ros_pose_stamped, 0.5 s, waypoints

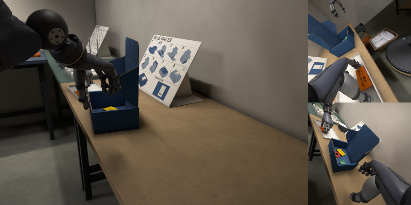R 416 -250 967, 13 12 -98, 73 66 17, 67, tips 15 6 125, 21 88 125, 4 88 125, -13 88 121, -28 90 109. L 409 289 822, 0 0 -100, -17 99 0, 90, tips 15 6 124, 24 -99 125, 7 -99 125, -10 -40 66, -21 -39 59. Base. Camera 343 -860 1170, 33 88 -34, 94 -35 1
right_pose: {position: {x: 0.4156, y: -0.2503, z: 0.9675}, orientation: {x: 0.407, y: 0.909, z: 0.080, w: 0.035}}
right_gripper: {position: 0.0674}
right_thumb: {thumb_x: 0.0150, thumb_y: 0.0057, thumb_z: 0.1245}
right_index: {index_x: 0.0212, index_y: 0.0878, index_z: 0.1250}
right_middle: {middle_x: 0.0039, middle_y: 0.0884, middle_z: 0.1255}
right_ring: {ring_x: -0.0129, ring_y: 0.0882, ring_z: 0.1215}
right_little: {little_x: -0.0278, little_y: 0.0904, little_z: 0.1088}
left_pose: {position: {x: 0.4093, y: 0.2891, z: 0.8221}, orientation: {x: 0.085, y: -0.996, z: -0.002, w: 0.002}}
left_gripper: {position: 0.0897}
left_thumb: {thumb_x: 0.0151, thumb_y: 0.0056, thumb_z: 0.1243}
left_index: {index_x: 0.0238, index_y: -0.0989, index_z: 0.1255}
left_middle: {middle_x: 0.0066, middle_y: -0.0993, middle_z: 0.1255}
left_ring: {ring_x: -0.0096, ring_y: -0.0399, ring_z: 0.0659}
left_little: {little_x: -0.0209, little_y: -0.0395, little_z: 0.0592}
base: {forward: 0.0000, left: 0.0000, turn_left: 0.000}

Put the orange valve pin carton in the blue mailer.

right_pose: {position: {x: 0.4149, y: -0.2508, z: 0.9676}, orientation: {x: 0.408, y: 0.909, z: 0.080, w: 0.036}}
right_gripper: {position: 0.0677}
right_index: {index_x: 0.0211, index_y: 0.0886, index_z: 0.1258}
right_middle: {middle_x: 0.0039, middle_y: 0.0894, middle_z: 0.1256}
right_ring: {ring_x: -0.0129, ring_y: 0.0884, ring_z: 0.1215}
left_pose: {position: {x: 0.4095, y: 0.2895, z: 0.8224}, orientation: {x: 0.080, y: -0.997, z: 0.000, w: 0.002}}
left_gripper: {position: 0.0791}
left_thumb: {thumb_x: 0.0152, thumb_y: -0.0004, thumb_z: 0.1244}
left_index: {index_x: 0.0238, index_y: -0.0939, index_z: 0.1255}
left_middle: {middle_x: 0.0066, middle_y: -0.0943, middle_z: 0.1255}
left_ring: {ring_x: -0.0097, ring_y: -0.0399, ring_z: 0.0659}
left_little: {little_x: -0.0207, little_y: -0.0395, little_z: 0.0592}
base: {forward: 0.0000, left: 0.0000, turn_left: -0.001}
